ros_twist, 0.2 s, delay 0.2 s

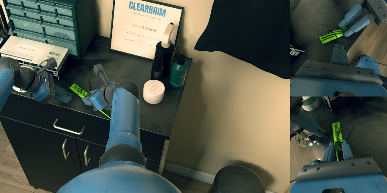R 671 84 19, 28 65 -71, 92 -40 0, 26. L 644 158 23, 35 -57 -74, -86 -52 0, 3. Camera 14 -237 935, 61 12 -78, 28 -96 6

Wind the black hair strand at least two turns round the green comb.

right_twist: {linear: {x: 0.000, y: 0.000, z: 0.000}, angular: {x: 0.00, y: 0.00, z: 0.00}}
right_gripper: {position: 0.046}
left_twist: {linear: {x: 0.000, y: 0.000, z: 0.000}, angular: {x: 0.00, y: 0.00, z: 0.00}}
left_gripper: {position: 0.016}
